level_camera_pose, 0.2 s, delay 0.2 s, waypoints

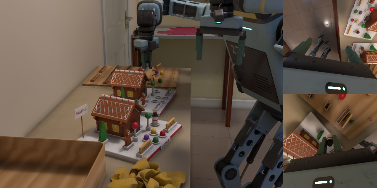R 18 385 1446, 0 100 1, 71 -1 71, 20. L 224 236 956, 0 100 0, -85 0 52, 110. Base. Camera 501, 0 34 94, 100 1 0
R504596611500600501571499571020 L556559489500600500415500552110 B500500500

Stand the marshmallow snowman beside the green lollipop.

R514601594501600500559500581020 L556559489501600501415500553110
